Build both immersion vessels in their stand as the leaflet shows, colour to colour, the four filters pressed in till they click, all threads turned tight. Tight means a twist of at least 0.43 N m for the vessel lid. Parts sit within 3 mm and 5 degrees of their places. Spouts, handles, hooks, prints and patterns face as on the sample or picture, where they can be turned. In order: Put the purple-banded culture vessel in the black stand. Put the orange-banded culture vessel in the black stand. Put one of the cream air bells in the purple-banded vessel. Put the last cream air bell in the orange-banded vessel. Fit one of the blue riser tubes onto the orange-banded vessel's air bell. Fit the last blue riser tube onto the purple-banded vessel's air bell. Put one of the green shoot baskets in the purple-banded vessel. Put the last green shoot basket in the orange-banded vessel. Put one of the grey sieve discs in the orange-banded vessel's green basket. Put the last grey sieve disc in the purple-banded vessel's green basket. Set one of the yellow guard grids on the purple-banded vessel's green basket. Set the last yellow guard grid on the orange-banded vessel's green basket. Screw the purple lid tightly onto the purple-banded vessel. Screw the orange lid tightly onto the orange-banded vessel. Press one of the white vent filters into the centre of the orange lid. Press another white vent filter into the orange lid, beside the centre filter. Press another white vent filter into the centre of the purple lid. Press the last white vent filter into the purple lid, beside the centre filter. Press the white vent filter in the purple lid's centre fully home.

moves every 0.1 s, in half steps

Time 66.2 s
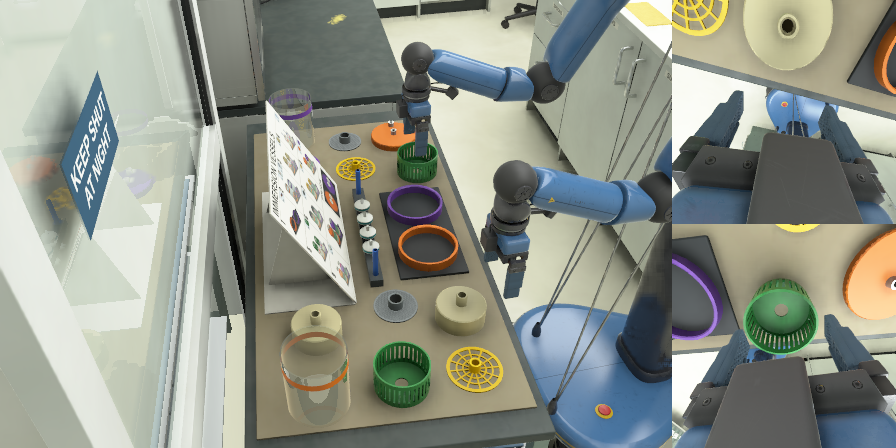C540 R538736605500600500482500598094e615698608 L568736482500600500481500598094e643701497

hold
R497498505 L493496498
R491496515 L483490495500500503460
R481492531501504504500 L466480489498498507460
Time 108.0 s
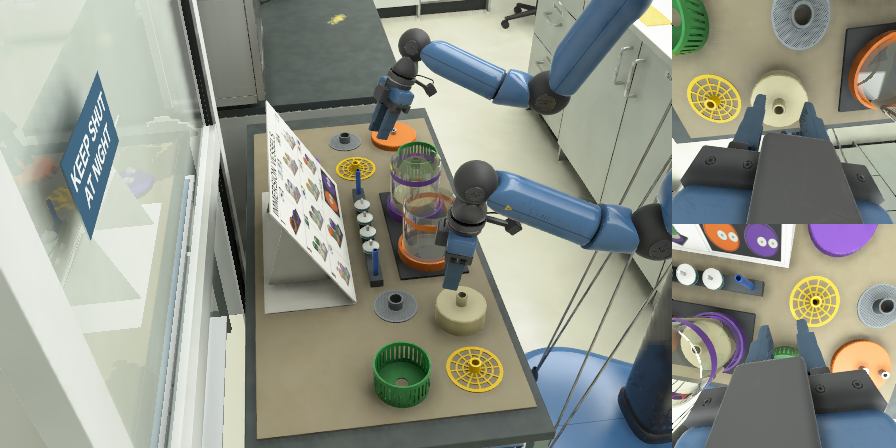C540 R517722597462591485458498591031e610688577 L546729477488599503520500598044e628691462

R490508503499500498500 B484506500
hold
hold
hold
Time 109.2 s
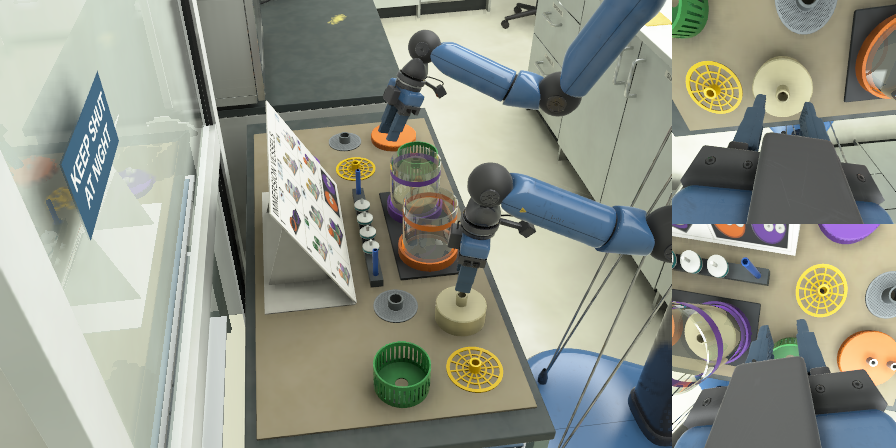C540 R519724597462591484458499591031e614688576 L548731476489599503520500598044e632691460

L503516500500496500500
L503520500500494500500
L498520501
L496514501500498500500
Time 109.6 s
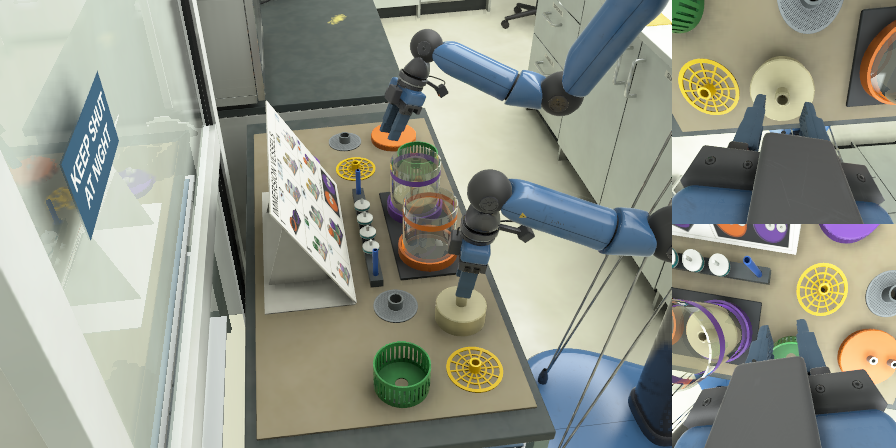C540 R520723596462591484458498591031e614688576 L549735476489599502517500599044e632691460

hold
hold
hold
hold
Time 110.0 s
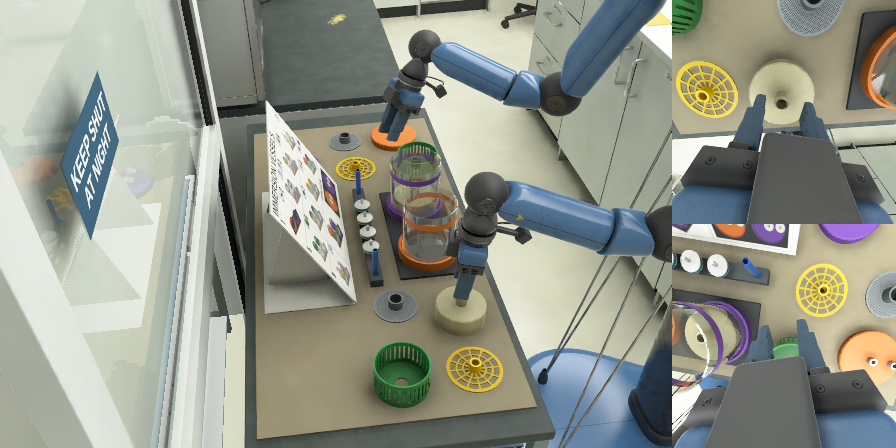C540 R520724596462591484458498591031e614688576 L548735476489599502516500599044e632691460

hold
hold
L500498500
hold
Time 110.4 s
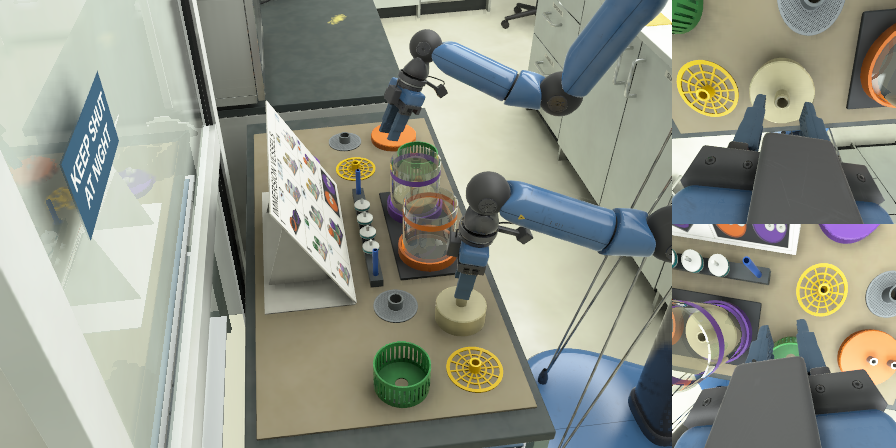C540 R520723596462591484458498591031e614688576 L548735476488599502516500599044e632691460

hold
hold
L504508499
L506518498
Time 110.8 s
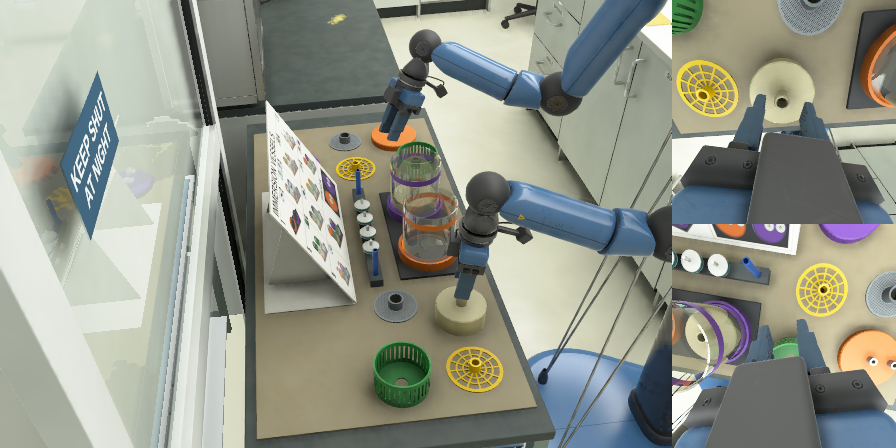C540 R520724596462591484458498591031e614688576 L549736476488599502516500599044e633692460

L503522498
L500522500
L500518500
L500514500
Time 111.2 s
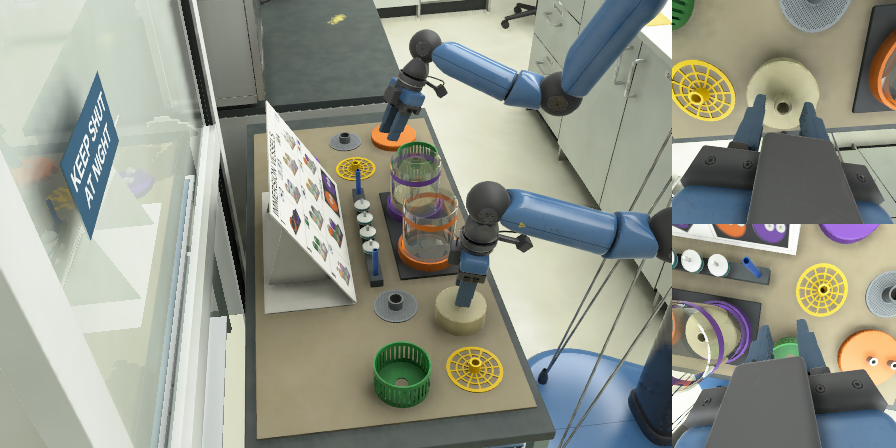C540 R520724596462591484458498591031e614688576 L549741476489599502516500599044e634692460

L500508500
L502504499
L502502499
hold
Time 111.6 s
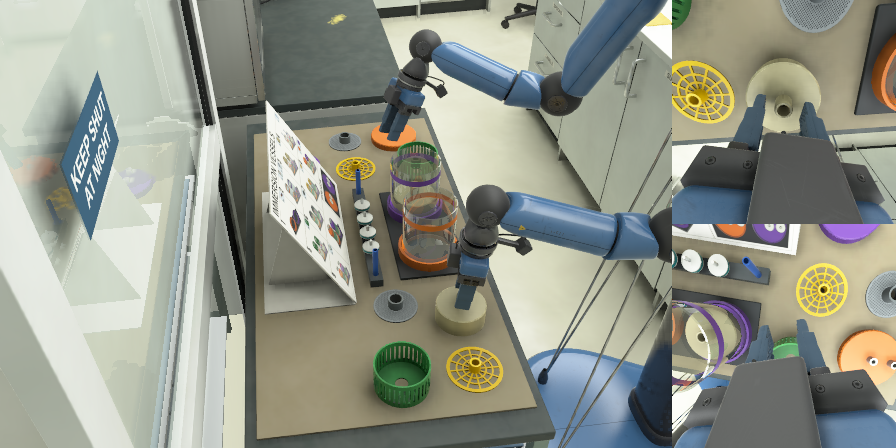C540 R520723596462591484458498591031e614688576 L549742476488599502516500599044e634692460

L500500500500500500460
L500500500500500500460
L500500500500500500460
L501498502500500500464
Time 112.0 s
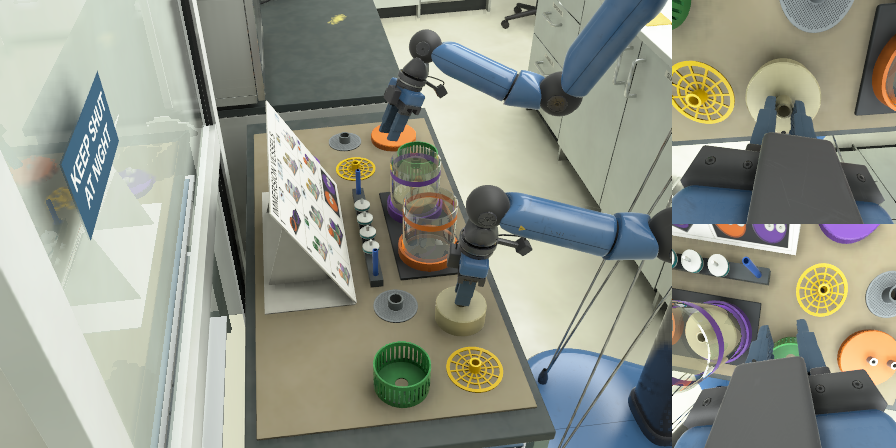C540 R520724596462591484458498591031e614688576 L549742476489599502516500599021e634692460

hold
hold
L500498500
L500488500
L500472500
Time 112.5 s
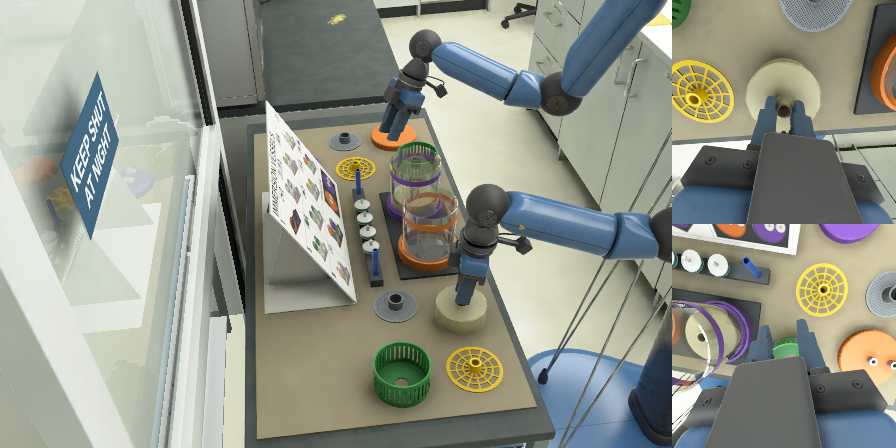C540 R520724596462591484458498591031e614688576 L549741476489599502516500599020e634692460

L501446502498502501500
L499424506500504503500
L498410514501506504500
L497404522502510509500
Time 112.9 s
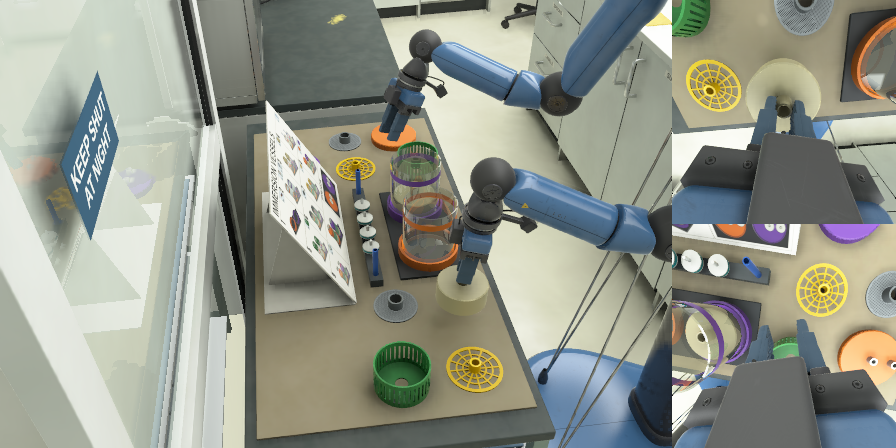C540 R520724596462591484458498591031e614688576 L549726477486599503519500598020e632691461

L495408535503512510500
L493414549503514513500
L488424566503514513500
L484438579503514510500
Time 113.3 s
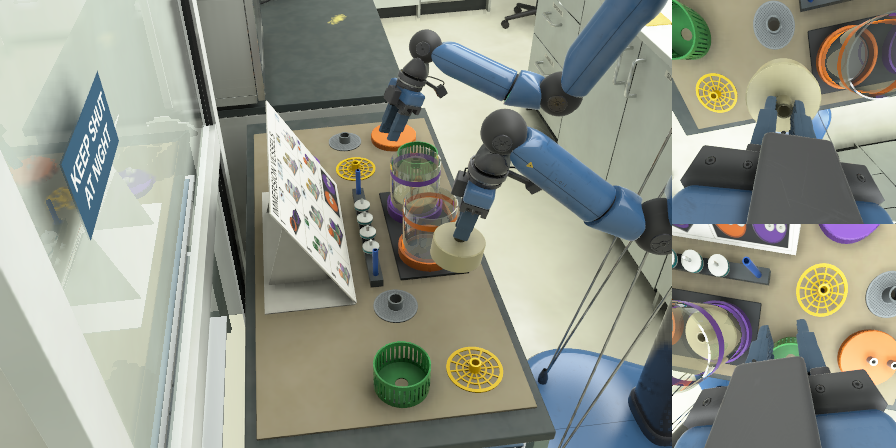C540 R520723596462591484458498591031e614688576 L547707488477597506529500596020e627689465

L480456587504514505500
L477470593503516500500
L475484594499516496500
L474496592495514491500
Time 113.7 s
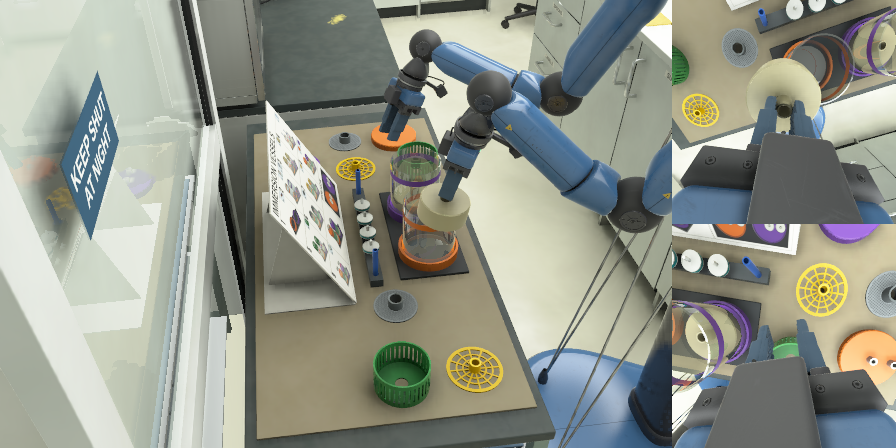C540 R520723596462591484458498591031e614688576 L543699508478597510540500592020e618684474

L475506581494514487500
L480512567493512485500
L488516543494508489500
L493516521498506494500
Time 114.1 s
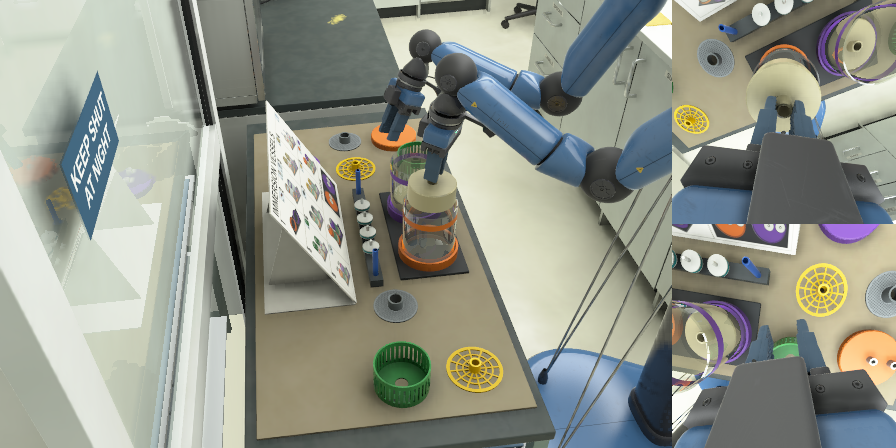C540 R520724596462591484458498591031e614688576 L538702524488599506548501588020e609676484

L498510504
hold
hold
hold
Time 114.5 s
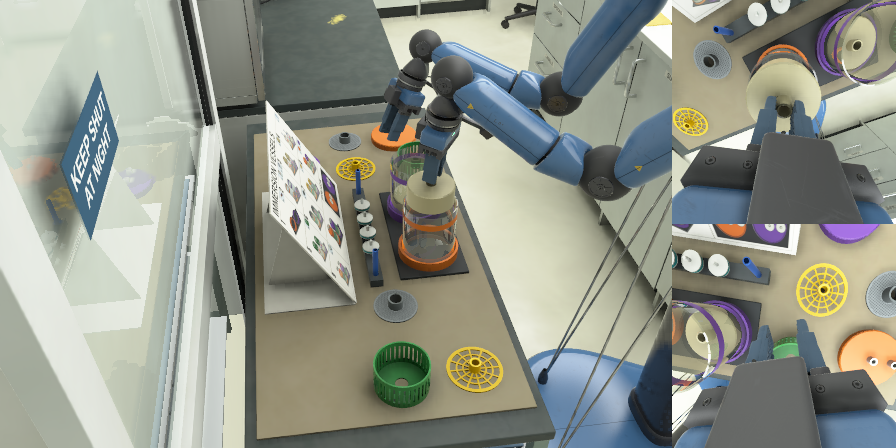C540 R520723596462591484458498591031e614688576 L538703524489599506549500587020e608675484

hold
hold
L498500501
L498500501
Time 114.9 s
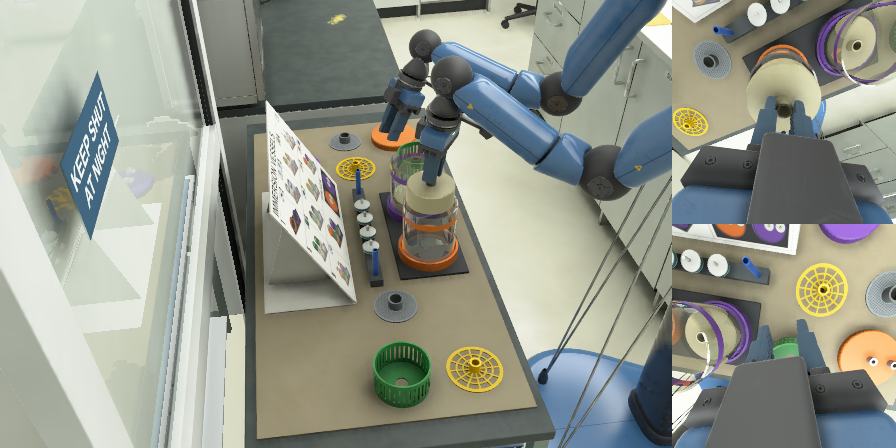C540 R520724596462591484458498591031e614688576 L538704524490599506549500587020e608675484

hold
hold
L502512499
L502530499
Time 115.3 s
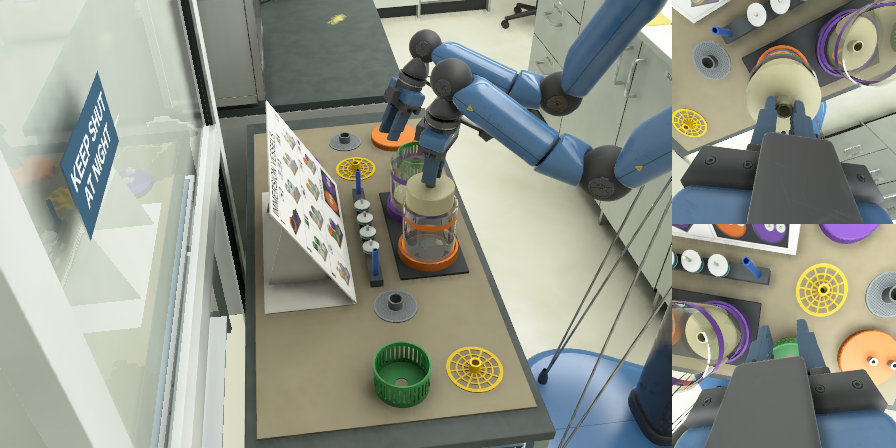C540 R520724596462591484458498591031e614688576 L538706524490599506549500587020e608675484

L502552499
L502566499
L502574499
L500574500
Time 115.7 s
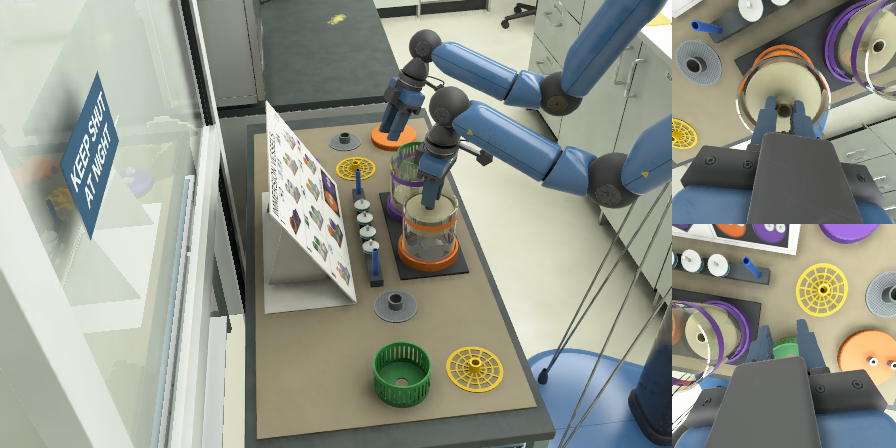C540 R520724596462591484458498591031e614688576 L538721524490599506549500587020e612678482

L501572502
L501570502
L502556499
L502542499
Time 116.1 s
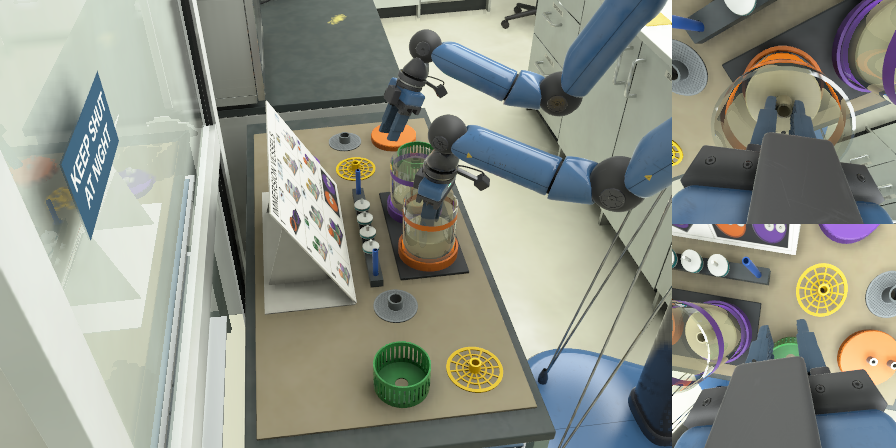C540 R520724596462591484458498591031e614688576 L538735524490599506549500587020e613680481

L500528500
L500518500
L500510500
L500506500
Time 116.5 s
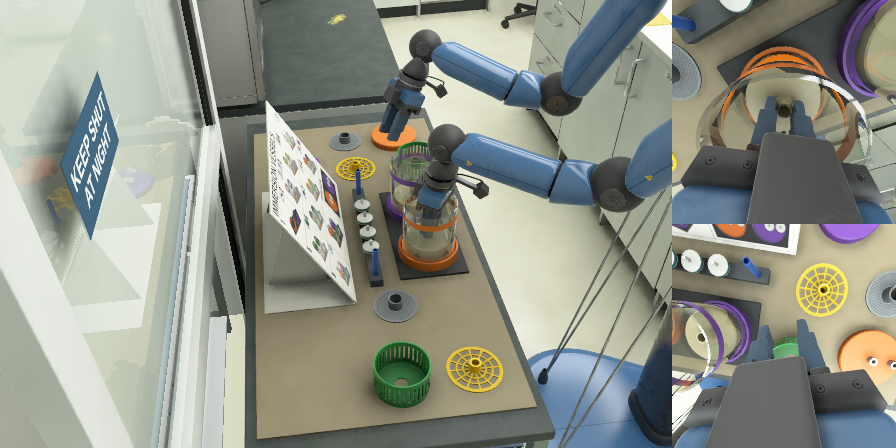C540 R520724596462591484458498591031e614688576 L538739524489599506549500587020e613680481

L500502500
hold
hold
L500502500500500500514
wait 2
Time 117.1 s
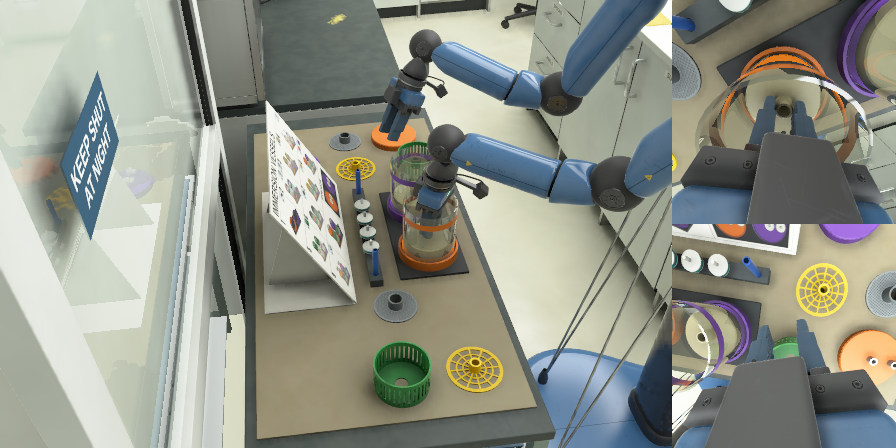C540 R520723596462591484458498591031e614688576 L538739524490599506549500587023e613679481

L500500500
L500492500
L500480500
L503462500
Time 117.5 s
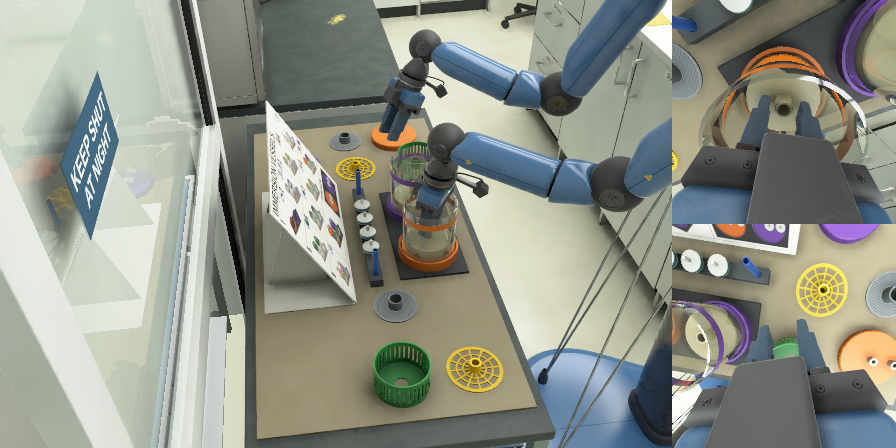C540 R520724596462591484458498591031e614688576 L538738524490599506549500587034e613680481

L503442500
L500428500
L498422501
L496426498
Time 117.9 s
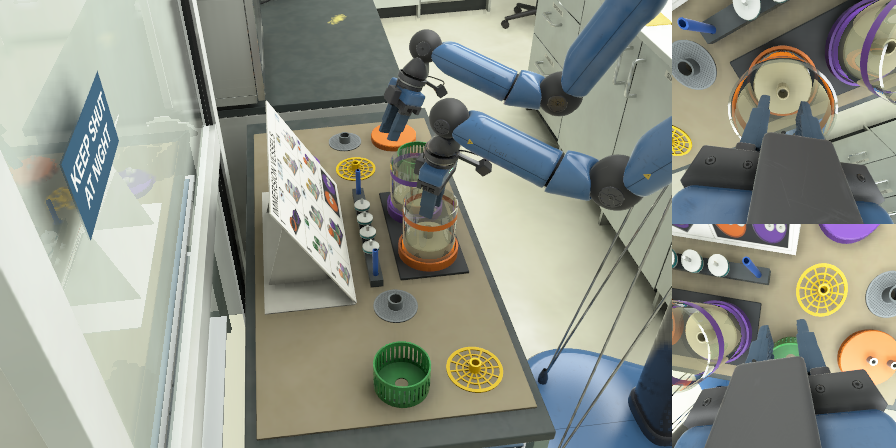C540 R520723596462591484458498591031e614688576 L538723524489599506549500587034e612679482

L491436492500498500500
L472450481501494502497
L446466464501492504500
L427486451502490506500
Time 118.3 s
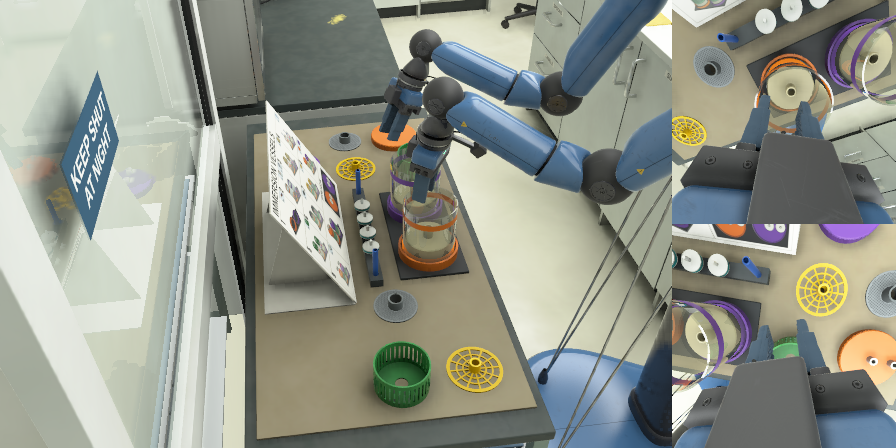C540 R520723596462591484458498591031e614688576 L531711520488599506546500589031e607675481

L421508446503488508500
L422528447502490509500
L429546452502490509500
L443558461503490508500
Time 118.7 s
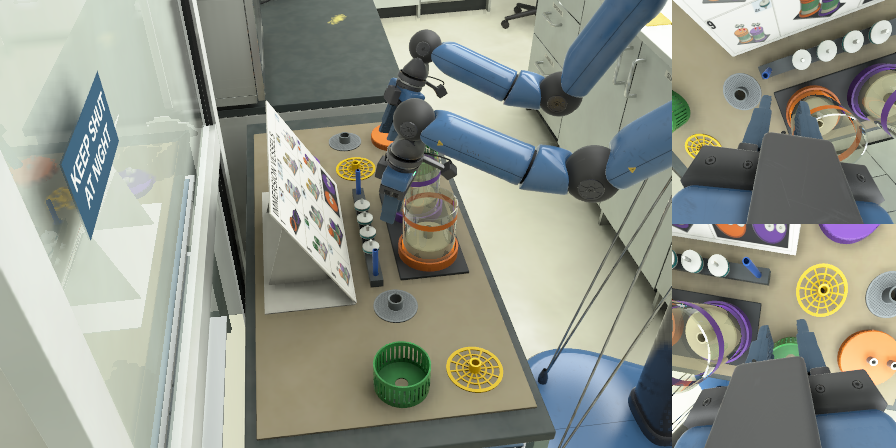C540 R520724596462591484458498591031e614688576 L514717509482598507538500592031e599670477

L460566473503490508500
L478560485502492506500
L489542493501496504500
L496522498
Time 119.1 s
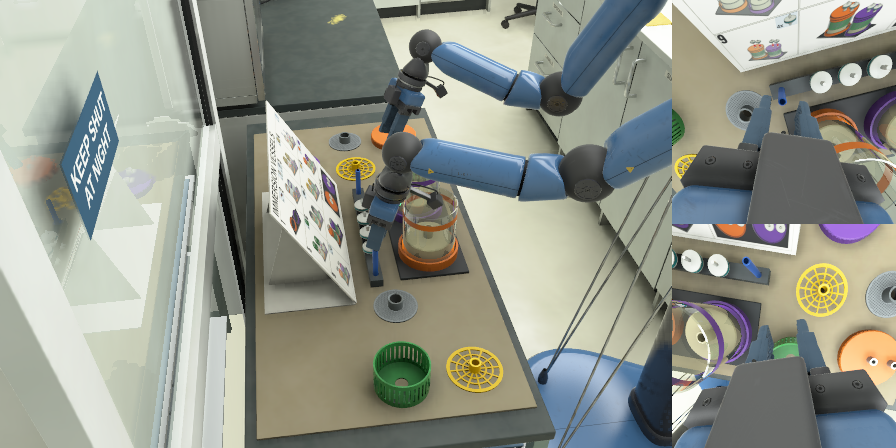C540 R520724596462591484458498591031e614688576 L508729505478597508533500594031e597669475

L500510500
hold
hold
hold
